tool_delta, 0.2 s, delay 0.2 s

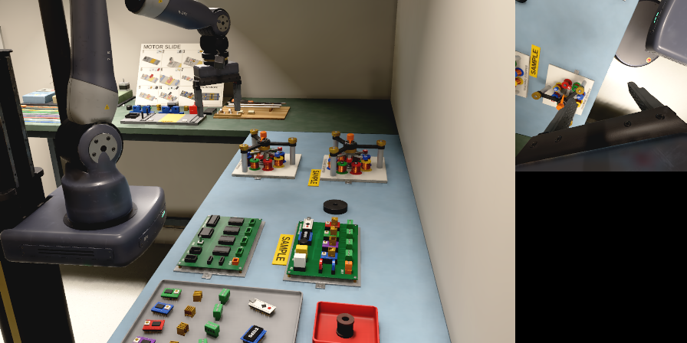R -113 324 1282, 1 100 0, -88 1 -47, 97. Base. Camera 540, -1 37 93, 100 3 0

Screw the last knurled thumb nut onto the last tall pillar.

R502506495500500488513 B500500500
